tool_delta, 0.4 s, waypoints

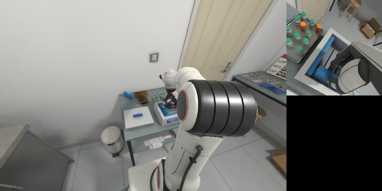R 187 582 535, -35 93 -9, 90 36 23, 14, tips 21 49 176, 34 84 178, 9 85 178, -14 61 79, -31 59 72. Base. Camera 710, 0 65 76, 100 0 0

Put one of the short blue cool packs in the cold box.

R500511531500501499486t503518494i498490496m500491496r500500500l501500501 B500500500
